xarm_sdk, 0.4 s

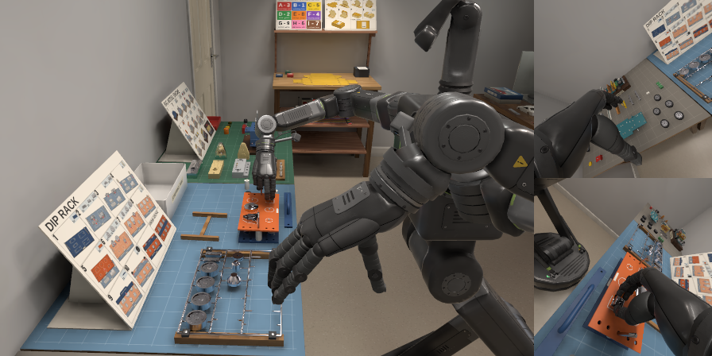R 396 -345 74, 0 0 -100, -2 100 0, 16, tips 16 32 125, 23 63 125, 6 62 125, -10 43 56, -22 42 51. L 304 472 371, 0 0 -100, -100 0 0, 96, tips 15 12 123, 21 -106 124, 4 -106 125, -13 -107 122, -28 -104 102. Base. Camera 365 869 687, 3 -91 -42, -100 -3 0
right.set_servo_cartesian([396.0, -344.5, 74.3, -179.8, 0.1, -178.6])
right.set_gripper_position(137)
right.move_thumb(15.7, 32.0, 124.8)
right.move_index(23.2, 62.7, 125.2)
right.move_middle(6.1, 62.4, 124.9)
right.move_ring(-10.0, 42.9, 55.9)
right.move_little(-21.9, 42.1, 50.7)
left.set_servo_cartesian([304.0, 472.2, 371.0, -179.8, -0.1, -89.9])
left.set_gripper_position(850)
left.move_thumb(15.0, 12.0, 123.1)
left.move_index(21.1, -105.6, 124.2)
left.move_middle(4.0, -106.2, 125.3)
left.move_ring(-12.6, -106.9, 121.5)
left.move_little(-28.2, -104.4, 102.2)
base.move(0.0, 0.0, 0.0)

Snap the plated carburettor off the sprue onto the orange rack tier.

right.set_servo_cartesian([396.7, -346.5, 70.7, -179.8, 0.1, -178.6])
right.set_gripper_position(6)
right.move_thumb(14.7, 43.0, 121.8)
right.move_index(23.2, 57.7, 124.2)
right.move_middle(6.1, 58.4, 123.9)
right.move_ring(-10.1, 43.1, 55.8)
right.move_little(-21.6, 42.1, 50.6)
left.set_servo_cartesian([304.0, 472.1, 371.0, -179.8, -0.1, -89.9])
base.move(0.0, -0.1, 0.0)
